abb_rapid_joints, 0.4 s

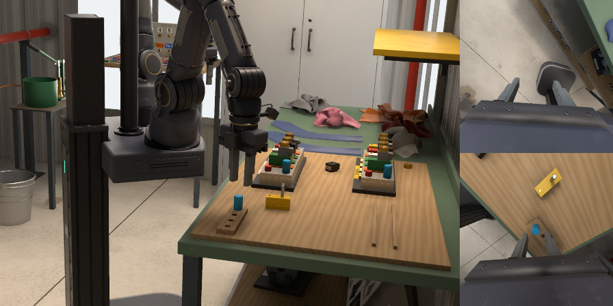R joints 69 7 -17 108 0 46 -109, 93 -571 100, 0 1 -100, 40 -91 -1, 34. L joints 26 2 7 115 -23 58 3, 336 359 169, 0 0 -100, 18 -98 0, 70. Torso joints 540. Base. Camera -491 -1883 562, 37 89 -27, 93 -38 4
T_ROB_R: MoveAbsJ [68.9,6.8,-16.6,108.3,0.1,45.7,-109.0], vmax, fine, tool0;
T_ROB_R: g_MoveTo 34.1;
T_ROB_L: MoveAbsJ [26.3,2.4,7.3,114.7,-23.0,58.3,2.8], vmax, fine, tool0;
T_ROB_L: g_MoveTo 69.8;
Set_torso [540.1];
Set_base [0.0,0.0,0.0];

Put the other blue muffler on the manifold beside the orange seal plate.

T_ROB_R: MoveAbsJ [69.8,9.7,-16.7,109.3,1.7,41.6,-111.7], vmax, fine, tool0;
T_ROB_L: MoveAbsJ [26.3,2.4,7.3,114.7,-23.1,58.3,2.8], vmax, fine, tool0;
Set_base [0.0,-0.1,0.0];
